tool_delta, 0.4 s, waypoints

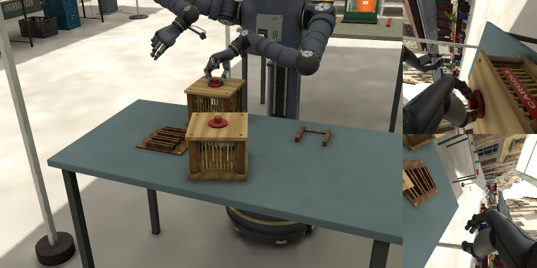R -208 491 1770, -62 77 15, -36 -11 -93, 24, tips 15 27 125, 24 67 126, 7 66 125, -10 40 66, -21 39 60. L 32 594 1730, -22 73 -64, 97 7 -25, 29, tips 11 -21 124, 20 -62 124, 6 -66 126, -10 -43 56, -22 -41 51. Base. Camera 783, -2 44 90, 100 5 0

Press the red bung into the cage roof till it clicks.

R500500500i500500500m500500500r500500500l500500500 L492500484500500501525t504508500i504481501m500485500r500503507l501502507 B500500500
